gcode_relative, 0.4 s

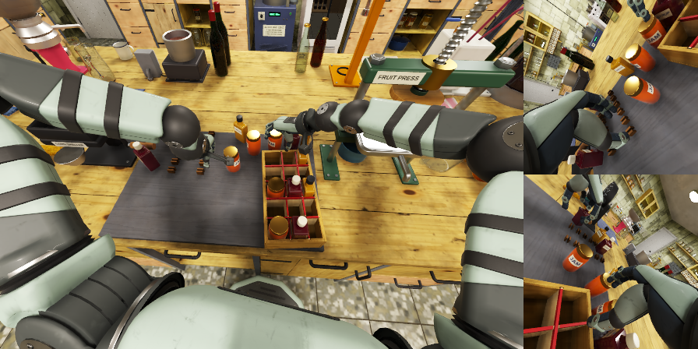R 564 64 163, 7 19 -98, 40 90 20, 63, tips 12 1 104, 20 77 105, 5 77 105, -9 34 55. L 451 257 162, -1 15 -99, -97 -23 -2, 36, tips 13 -15 105, 20 -64 105, 5 -63 105, -8 -34 56. Base. Head 13 56. Camera 125 16 620, 55 12 -83, 22 -98 0

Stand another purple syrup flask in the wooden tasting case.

T1 G91 G1 X47.2 Y70.9 Z-15.1 A-1.0 B0.3 C-8.6 S62.5
T2 G91 G1 X7.6 Y96.6 Z3.8 A-3.0 B-0.6 C8.7 S36.0
T2 M100 (middle) 0.0 -1.3 0.0
